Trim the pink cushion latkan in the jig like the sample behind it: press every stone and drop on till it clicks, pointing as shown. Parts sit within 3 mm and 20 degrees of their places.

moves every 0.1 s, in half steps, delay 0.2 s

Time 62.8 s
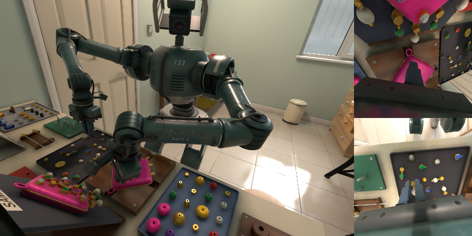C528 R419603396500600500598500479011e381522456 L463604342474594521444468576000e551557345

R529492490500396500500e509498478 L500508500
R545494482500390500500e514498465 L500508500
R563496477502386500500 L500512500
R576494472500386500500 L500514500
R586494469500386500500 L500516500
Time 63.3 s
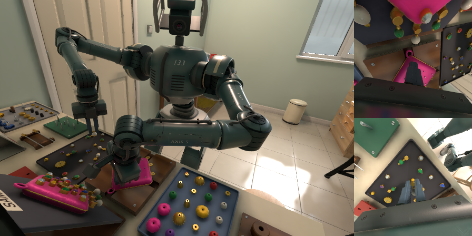C528 R428600393500600500574500568011e384522449 L463605342474594521444468576000e551557345

R590496467500386500500e544504426
R592498465500388500500e550504427
R594500465500388498500e554508429
R594502465500390498500
R594504465500396500500
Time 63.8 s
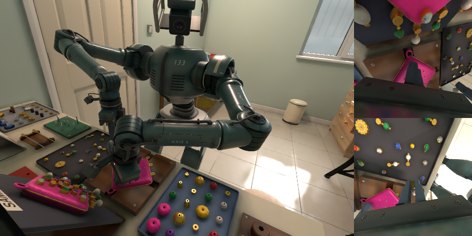C528 R452599385500600500479500598011e396524430 L463605342474594521444467576000e551558345

R590510467500408500500
R584514469500424500500
R572518472498444500500
R559518477498462498500
R541516482500482498500
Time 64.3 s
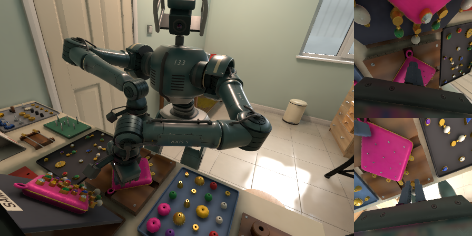C528 R475601377499600500417500555011e413529414 L463605342474594521444467576000e551558345

R527516489500494500500
R512512495
R502506496
R498502498
hold
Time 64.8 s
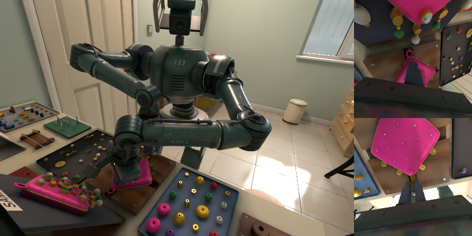C528 R482605374500600500412500548011e419532411 L463605342474594521444467576000e551558345

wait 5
R498502498
hold
R498502498
hold
hold
R498506498502498500500
R496510496
R498514498
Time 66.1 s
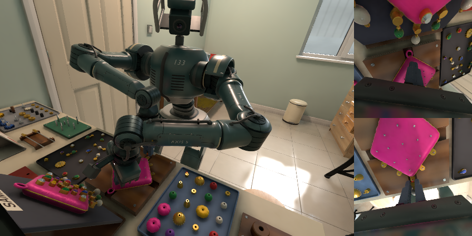C528 R481605374500600500412500548011e418532411 L463605342474594521444467576000e551558345

R498514498500498500500
R500514498
R500510498
R500508500
hold
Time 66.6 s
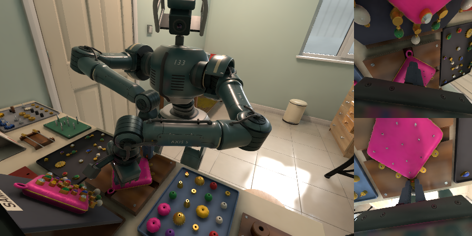C528 R481608374500600500411500546011e419534410 L463605342474594521444467576000e551558345

R498506500
R498506500500500500510
hold
hold
hold
R500500498
